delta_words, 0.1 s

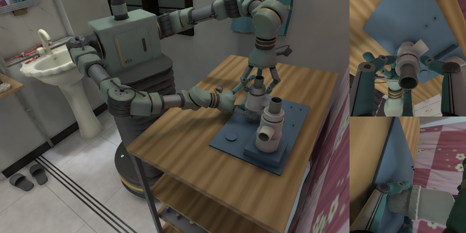R 254 557 728, 95 30 10, 31 -80 -52, 111, tips 0 -3 142, 96 55 128, -66 38 148. L 258 446 690, -1 100 1, 66 1 -75, 64, tips 0 40 147, 35 -20 147, -34 -20 146. Base. Camera 1399, -7 63 78, 99 10 0

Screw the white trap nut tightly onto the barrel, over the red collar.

R right 0 close 15t500506496i501501498m516491504 L up 1 ccw 32 close 1t500500500i500500500m500500500 B500500500
